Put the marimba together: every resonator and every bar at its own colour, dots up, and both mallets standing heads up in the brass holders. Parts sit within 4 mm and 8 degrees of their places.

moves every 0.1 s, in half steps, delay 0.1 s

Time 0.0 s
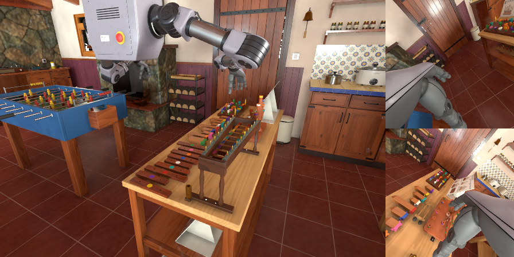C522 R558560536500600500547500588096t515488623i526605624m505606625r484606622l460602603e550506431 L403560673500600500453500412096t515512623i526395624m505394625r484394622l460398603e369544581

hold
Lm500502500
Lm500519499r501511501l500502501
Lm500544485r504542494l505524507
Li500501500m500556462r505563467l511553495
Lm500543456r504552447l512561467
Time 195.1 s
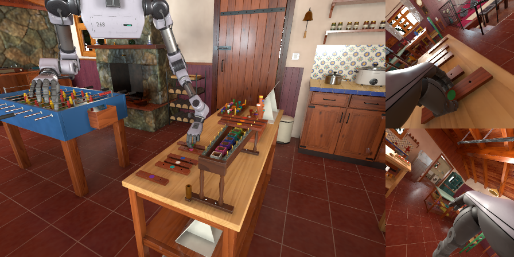C522 R366551436516587453541451423096t515488623i526605624m505606625r484606622l460602603e325523554 L499640523500600500546500589029t515475624i522431625m505431626r489460561l473462556e477532584

Lr500500497l500500498
hold
L500494500r500499497l500499498
L501482499
L501460499
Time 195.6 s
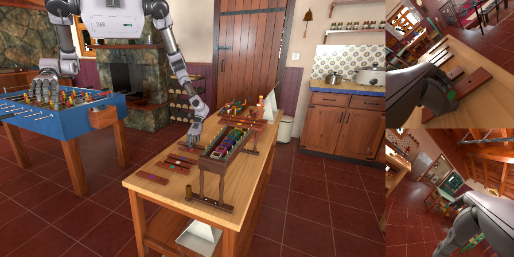C522 R366551436516587453541451423096t515488623i526605624m505606625r484606622l460602603e325523554 L499638522500600500546500589029t515475624i522431625m505431626r488459557l473462553e477531585

L504432496r500499499l500499498
L509412492
L513398488
L516394485r500499499l500499499
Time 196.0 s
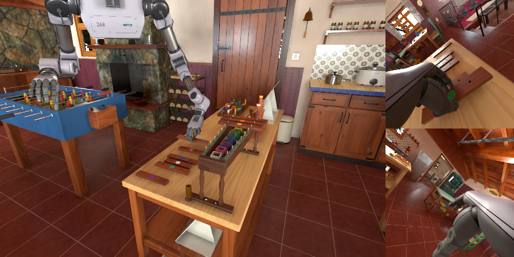C522 R366551436516587453541451423096t515488623i526605624m505606625r484606622l460602603e325523554 L500623521501600500546500589029t515475624i522431625m505431626r488458557l472461552e481524597

L515394484
L518394481
L521396478
L527402470
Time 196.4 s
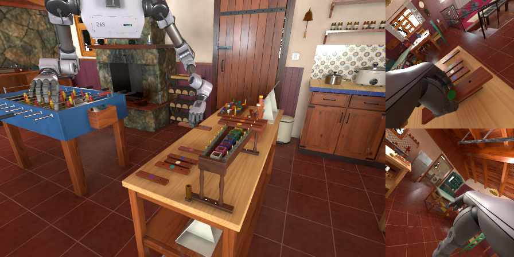C522 R366551436516587453541451423096t515488623i526605624m505606625r484606622l460602603e325523554 L503600518501600500546499589029t515475624i522431625m505431626r488457556l472460551e495509604

L534408460
L545416448499502501500
L555430439
L563450429
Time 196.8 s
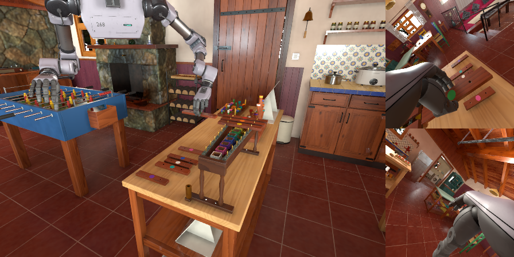C522 R367551436516587453541451423096t515488623i526605624m505606625r484606622l460602603e325523554 L513580507500600500547500589029t515475624i522431625m505431626r488457556l472460551e515495598

L568466424
L573478420
L574490421
L573498420
